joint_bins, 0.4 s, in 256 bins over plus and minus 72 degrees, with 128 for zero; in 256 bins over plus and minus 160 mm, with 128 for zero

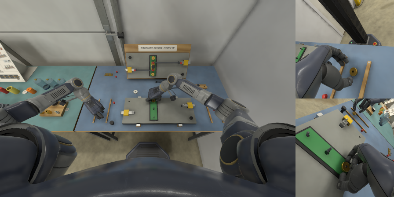R joints 34 53 -89 73 88 -64 -69, 449 -42 41, 0 0 -100, -16 99 0, 18, tips 17 24 106, 17 70 108, 6 43 74, -10 40 66, -22 39 59. L joints 67 72 -113 73 108 -86 -131, 347 335 45, 0 0 -100, 71 70 0, 37, tips 15 -21 124, 24 -73 125, 7 -73 125, -10 -40 66, -21 -39 60. Torso joints 698. Base. Head 0 60. Camera 100 1 692, 50 0 -87, 0 -100 0

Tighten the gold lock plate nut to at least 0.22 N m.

93 142 133 89 145 89 57 48 128 128 128 128 128 128 128 128 128 128 128 128 128 128 128 128 128 128 129 128 128 128 98 128 128 128 128 128 128 128 128 128 128 128 128 128 128 128 128 128 128 128 128 128
